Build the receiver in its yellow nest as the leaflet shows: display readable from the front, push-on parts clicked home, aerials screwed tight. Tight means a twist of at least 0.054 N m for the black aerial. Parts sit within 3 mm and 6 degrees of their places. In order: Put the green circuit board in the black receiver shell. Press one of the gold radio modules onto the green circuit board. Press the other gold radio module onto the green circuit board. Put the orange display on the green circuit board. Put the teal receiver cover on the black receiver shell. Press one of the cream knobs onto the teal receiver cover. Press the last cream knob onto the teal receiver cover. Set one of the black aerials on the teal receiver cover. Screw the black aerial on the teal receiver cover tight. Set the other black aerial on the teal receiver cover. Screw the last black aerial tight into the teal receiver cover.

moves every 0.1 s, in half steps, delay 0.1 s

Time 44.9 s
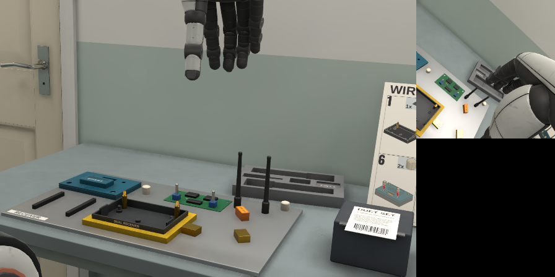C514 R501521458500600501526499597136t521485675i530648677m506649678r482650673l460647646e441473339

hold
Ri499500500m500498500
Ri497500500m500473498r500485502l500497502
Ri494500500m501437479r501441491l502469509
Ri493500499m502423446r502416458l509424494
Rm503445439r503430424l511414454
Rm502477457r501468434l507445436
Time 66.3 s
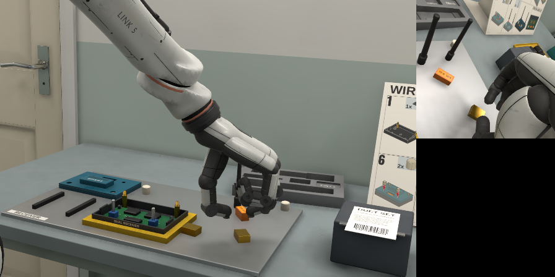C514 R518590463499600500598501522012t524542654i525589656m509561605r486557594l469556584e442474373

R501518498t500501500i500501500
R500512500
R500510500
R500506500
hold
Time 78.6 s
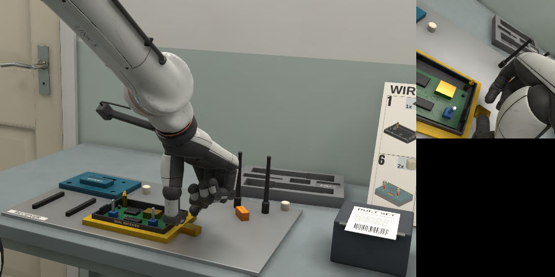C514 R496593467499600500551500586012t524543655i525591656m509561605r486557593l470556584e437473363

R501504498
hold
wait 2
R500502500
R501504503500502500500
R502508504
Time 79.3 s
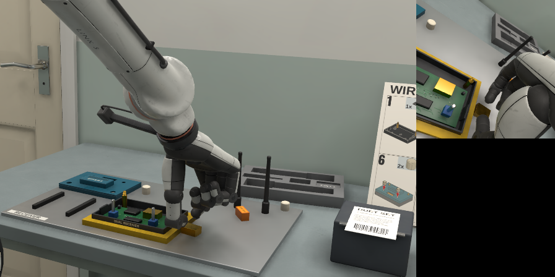C514 R496594467500600500552500586012t524543655i525591656m509562605r486557593l470556584e437473364

R501508503
R500508500
R501506498
R501504498
hold
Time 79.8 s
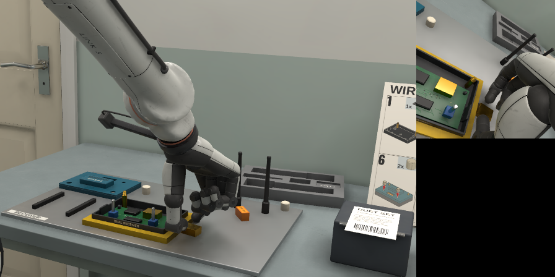C514 R497596468500600500552500585012t524543655i525591656m509562605r486557593l470556584e438473365

hold
Rt500503499i500498500
R500500500t500505499i501495500
Rt500504500
Rt500503500i501495500
Rt500502500i500495500
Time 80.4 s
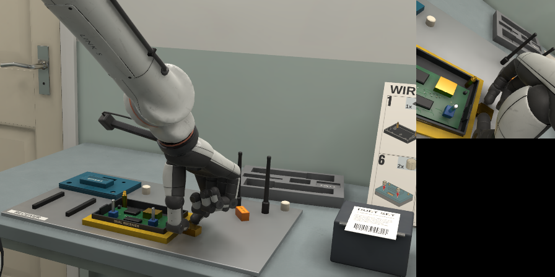C514 R497596468500600500552500585005t525547654i525586656m509562605r486557593l470556584e438473365

Rt500502500i500495500
Rt500500499i500498499
Rt501505497i501494497m500500496r500500497l500500497
Rt501510495i502491494m500499495r500500496l501500496
Rt501511495i502490494r500500496
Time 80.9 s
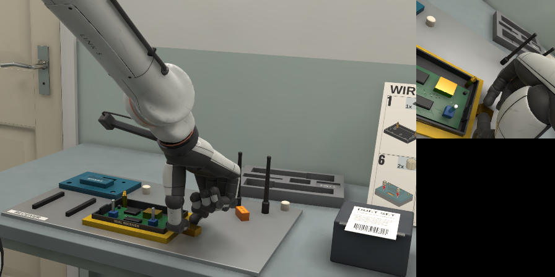C514 R497596468500600500552500585005t525547655i525584657m509562603r486557592l470556583e438473365

Rt501513495i502488494m500500495r500500496l501501496
Rm500500495r500500496
Rr500501496l501501497
Rm500500496r499501496l500501497
Rm500500496r499501496l500501497
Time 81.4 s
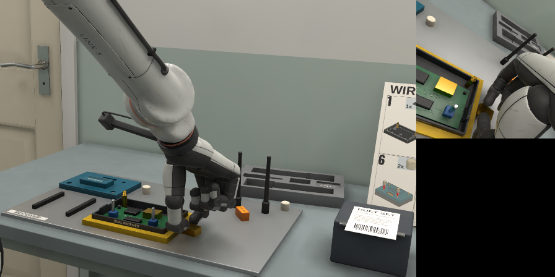C514 R497596468500600500552500585004t525547655i525584657m509561596r487558585l470557577e438473365

R498496499
R498474499m500501496r500501497l500501497
R494452501
R474442515500494500500
R448450526500490500500m500502498r499502499l500501499
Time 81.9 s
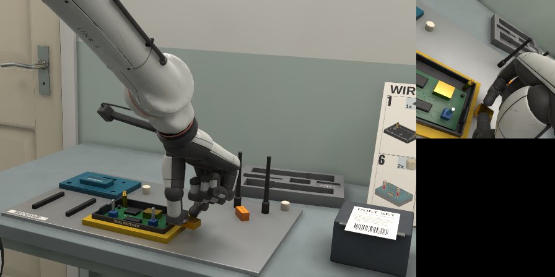C514 R495590468500600500552500586005t525547655i525584657m509562590r486559581l469559573e435473361

R431472535500488500500
R426496539500488500500
R429508538499488502500
R435508532499490502500
R446508525502492501500
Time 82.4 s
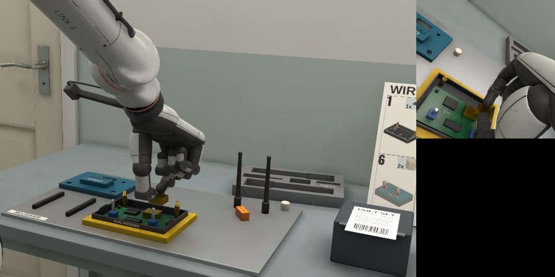C514 R477585478501600499542500591006t525547655i525584657m509564589r485560580l469560572e435473361

R456512522502494501500
R470516514
R480516509
R491514504
R497510501
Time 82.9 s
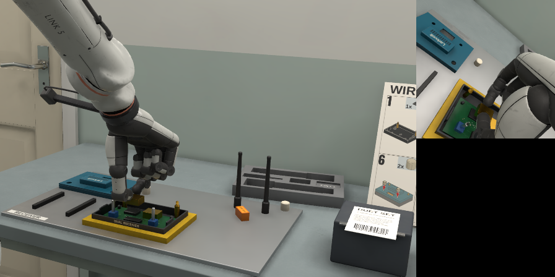C514 R468589482501600499539500592006t525547655i525584657m509564589r485560580l469560572e436473364

hold
hold
hold
hold
R501502498
R499508497500498500500
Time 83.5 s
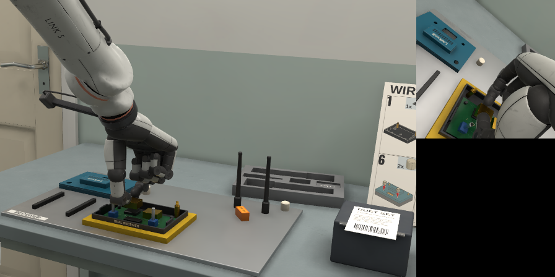C514 R468590482500600500539500592006t525547655i525584657m509564589r485560580l469560572e436473364

R498508499
R500506500
R501506498
R501506498
R501506498
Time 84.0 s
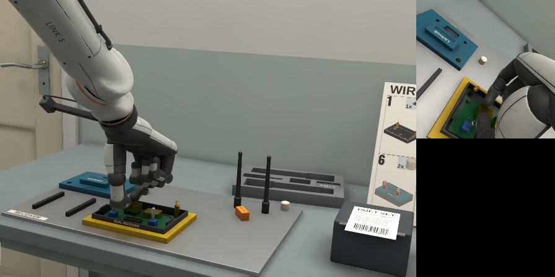C514 R468592482500600500538500592006t525547655i525584657m509564589r485560580l469560572e437473365

R501508498
hold
hold
R500510500t501515493i503486493r500501499
R500512500t501518491i503483491
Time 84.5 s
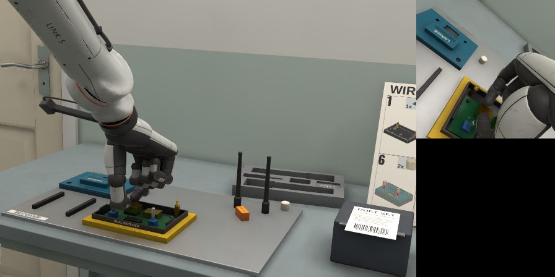C514 R468593482500600500538500592006t525547655i525584657m509564589r485560580l469560572e437473366

R501516498
R501518498t502519491
R501520498t502519492
R501522498
R502524497
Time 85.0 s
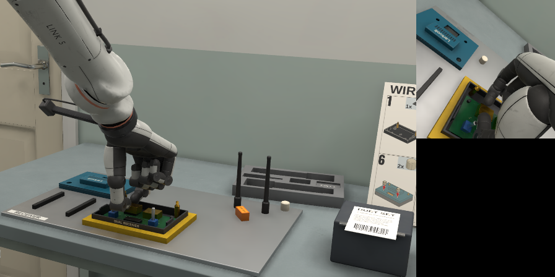C514 R468593483500600500538500592006t524547653i525584657m509564589r486561579l469560572e437473367

R502526497
R499528497
R499528497
hold
R502518497
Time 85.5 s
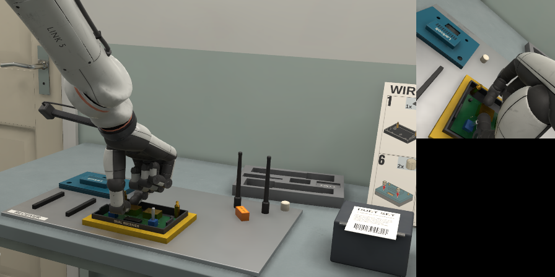C514 R468595483500600500539500592007t524546654i525584656m509564589r486561579l469560572e437473368

hold
hold
hold
R501510498
R501506498
R501504498
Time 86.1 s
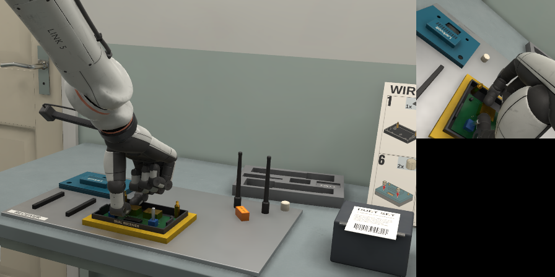C514 R468595482500600500538500592006t524546654i525584656m509564589r486561579l469560572e437473367

R501502498t502515494i503487494
Rt501505498i501495498
Rt500499500i500501500
Rt499498500
Rt500498500i500502500
Rt500498500i500502500
hold
Ri499501500
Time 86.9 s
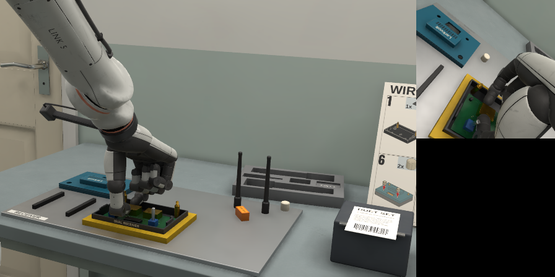C514 R468595482500600500538500592010t524543654i526586656m509564589r486561579l469560572e437473367

Ri499501500
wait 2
R501474498500510500500
R507448500500522500500
R527434503500538500500t500502500i499502500m500499505r501499502l500498503
R551438506500554500500m500498510r501499505l500498504
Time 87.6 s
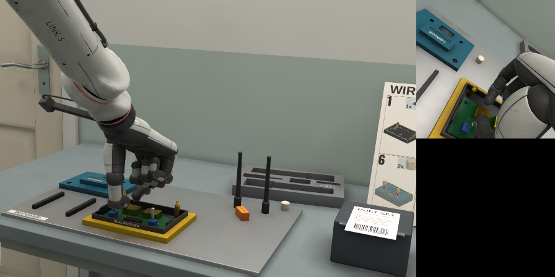C514 R469589482500600500549500587011t524543654i525586656m509564589r486561579l469560572e436473363

R573462508498560499500i500501501m499498512r501495507l501497508
R588490510499562497500m499499510r499498508l501499504
R594510512499562497500m500500506
R595520510499562497500r499501505l501500502
R593522509499560497500m500501502r500500503
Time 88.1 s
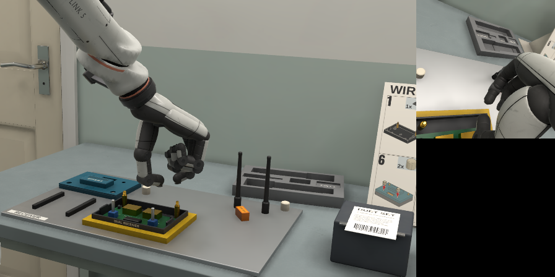C514 R490584485498600500588501548009t524545654i525588657m509561603r486557589l469557579e440474377

R591522510500558496500r500500503l500500502
R582520509499554494500m500500502r500500503l500500502
R573520508498548496500m500500501l500500502
R560516507499540497500
R550514503499532497500l501499501
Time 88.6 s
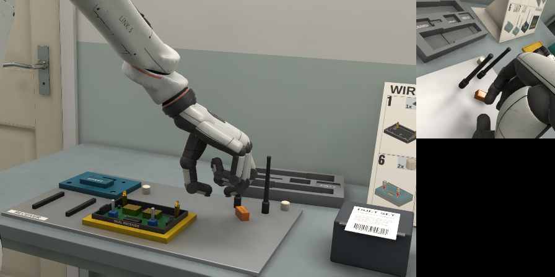C514 R512590488499600500600501500009t524545654i525588657m509562605r486557594l469557583e448481396

R539512501499522497500l501499501
R529510502501512498500l501499501
R516508501
R507504500
R501502498
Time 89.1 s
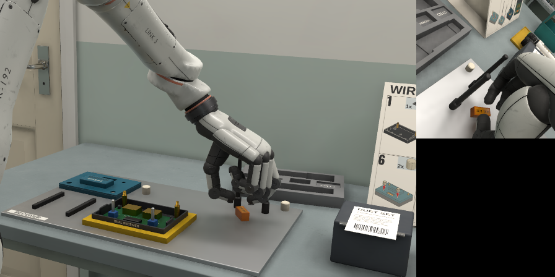C514 R520593489499600500599501486009t524545654i525588657m509562605r486557594l470555584e452484401

hold
hold
hold
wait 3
R499496497
hold
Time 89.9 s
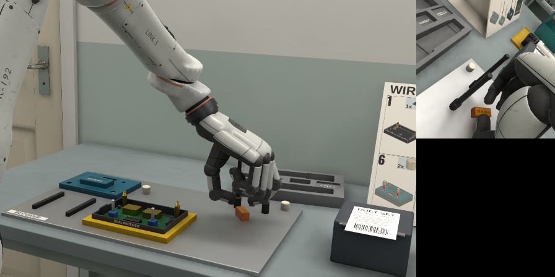C514 R520593489500600500599500486009t524545654i525588657m509562605r486557594l470555584e452484401

hold
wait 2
R501504498500502500500
R504508498
R506508499
R503508499
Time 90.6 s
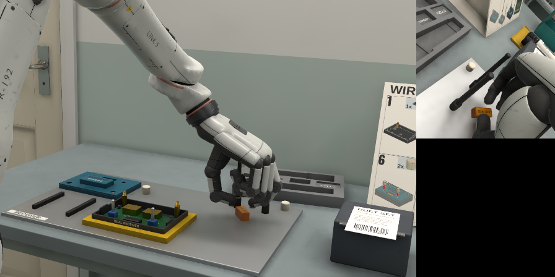C514 R521594488500600500599500485009t524545654i525588657m509562605r486557594l470555584e452484402

R498506499
R498504499
hold
R499500497
Rt500503501i500496500
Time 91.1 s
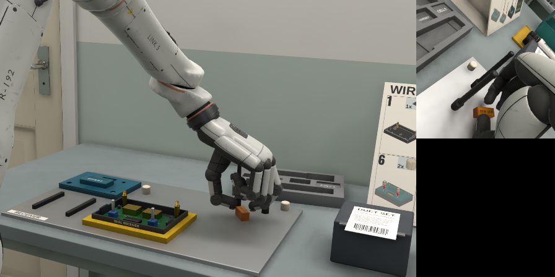C514 R521596489500600500599500485009t524545654i525588657m509562605r486557594l470555584e452485402

Rt500505501i500495500
Ri500495500
Rt500504500i500495500
Ri501494500
Rt500503499
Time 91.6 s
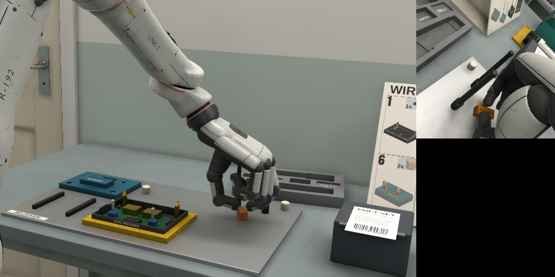C514 R521596489500600500599500485000t524550655i525582657m509562605r486557594l470555584e452485402

Rt500499499i500498499
Rt501503498i501496497m500500498r500500498l500500499
Rt501507496i501493495m500499495r500500496l501500496
Rt501509495i501492495r500500496l501501496
Rm500500495r500500496l501501496
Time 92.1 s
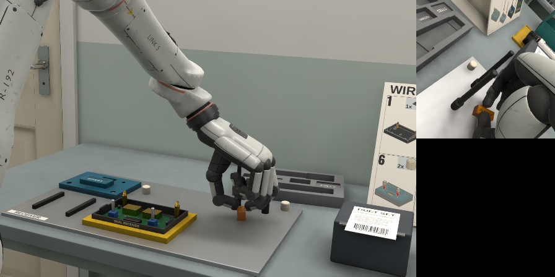C514 R521596488500600500599500485000t525549655i526581657m509561601r486557591l470556581e452485402

Rt501510496i502491496m500500495r500500496l501501496
Rr500500496
Rm500500496r500501496l500501497
Rm500500496r500501496l500501497
R501494498500502500500
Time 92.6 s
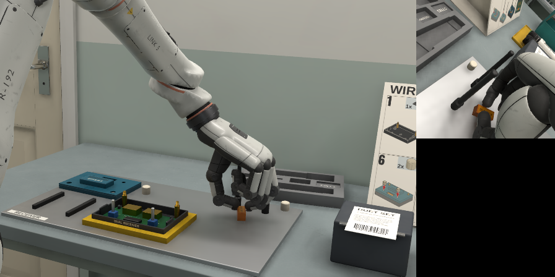C514 R521596488500600500599500485000t525550655i526581657m509561594r486558585l470558576e452485402

R498474499500512500500m500501496r500501496l500501497
R492452497500526500500
R478446491500542500500
R462452486500556500500m500502498r499502498l500501499
R447466483498560499500
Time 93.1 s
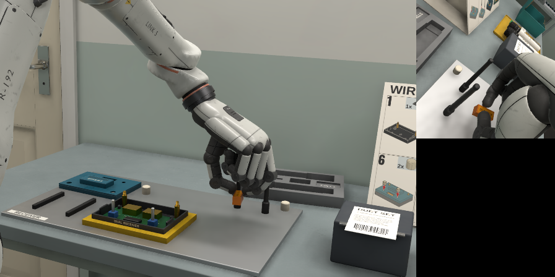C514 R516585487500600501590500457001t525550655i526581657m509563590r486559581l469559573e451486404

R439476481497562501500
R436486479499562502500
R437492477499562502500
R434496477498562503500
R434498477498560503500
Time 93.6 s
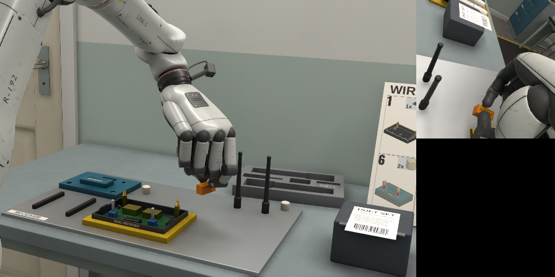C514 R499582482501600501552501414001t525550655i526581657m509564589r486560580l469559572e450489411

R434496477499562502500
R435496476501562503500
R435498476500562504500
R437500477500562504500
R437504477499562502500
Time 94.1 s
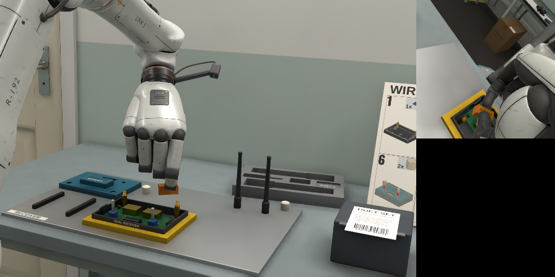C514 R482581476501600502496502400001t525550655i526581657m509564589r486560580l469559572e450490412

R439508476499558502500
R447518479501552503500
R461524483501544503500
R480526490501530503500
R492524495501518503500
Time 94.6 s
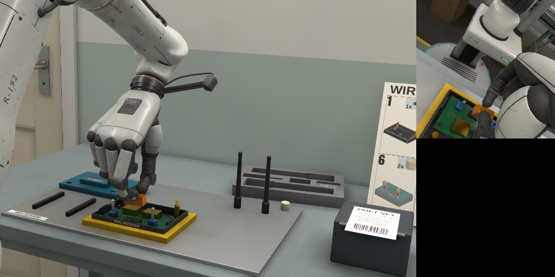C514 R470587472502600501454502411001t525550655i526581657m509564589r486560580l469559572e451489409

R498518496
R499508497501502503500
R499502497
hold
hold
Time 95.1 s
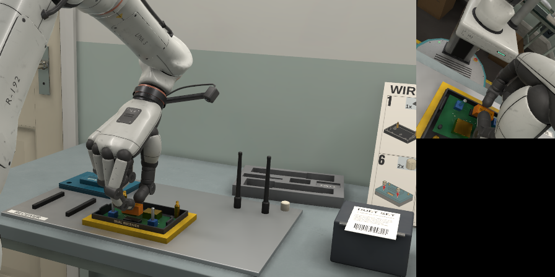C514 R469589472500600501451501413001t525550655i526581657m509564589r486560580l469559572e451489410

R502502497502504501500
R503504495500508500500
R503506495500506500500
R499508497
R499508497
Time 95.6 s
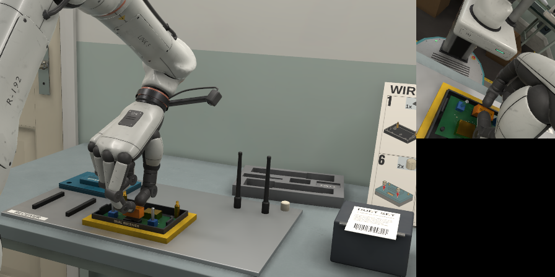C514 R470591471500600501447501415001t525550655i526581657m509564589r486560580l469559572e452489410

R499506497
R501504498
R501506498
R501508498
hold
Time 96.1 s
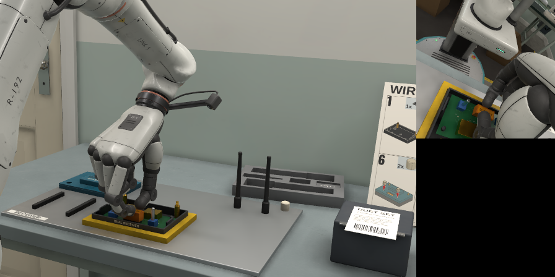C514 R470592471500600501447501415002t525550655i526581657m509564589r486560580l469559572e452490410

R501506498
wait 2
R501510498t502514494i502486493m500500501r500501500
R501514498t502516492i503484491
R501516498t502517492
R499518497m500500499r500501499
R498516499
